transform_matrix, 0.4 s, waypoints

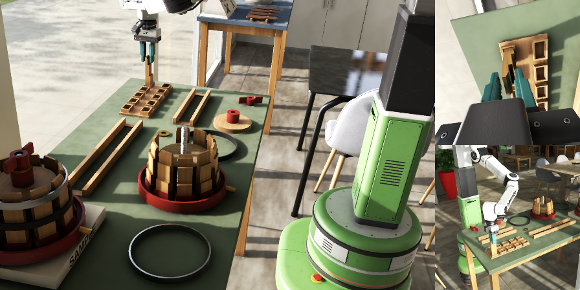R 842 -188 123, 0 -1 -100, -100 1 0, 24. Base. Camera 290 1507 692, 13 -88 -47, -98 -18 7
matrix: -0.010 -1.000 0.001 0.842 -1.000 0.010 -0.005 -0.188 0.005 -0.001 -1.000 0.123; gripper: 0.024
base: 0.000 0.000 0.000

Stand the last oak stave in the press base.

gripper: 0.000
